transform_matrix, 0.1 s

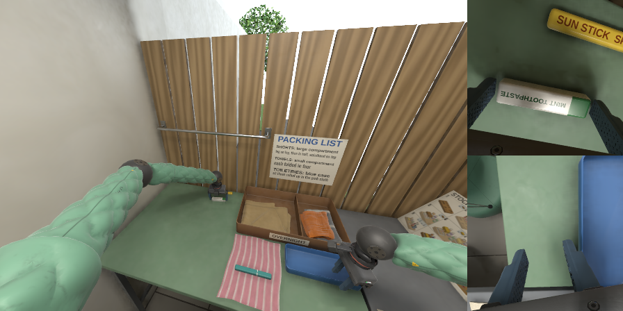R 524 -266 188, -3 18 -98, 98 17 0, 42. L 969 344 20, 14 0 -99, 15 -99 2, 110. Base. Camera 154 21 821, 86 22 -46, 25 -97 0
right matrix: -0.173 0.985 -0.029 0.524 0.969 0.175 0.175 -0.266 0.178 0.003 -0.984 0.188; gripper: 0.042
left matrix: 0.978 0.155 0.137 0.969 0.156 -0.988 -0.002 0.344 0.135 0.023 -0.991 0.020; gripper: 0.110
base: 0.000 0.000 0.000

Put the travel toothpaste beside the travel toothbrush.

right matrix: -0.173 0.985 -0.029 0.524 0.969 0.175 0.176 -0.266 0.178 0.003 -0.984 0.188
left matrix: 0.977 0.163 0.136 0.969 0.165 -0.986 0.000 0.344 0.134 0.023 -0.991 0.020; gripper: 0.107
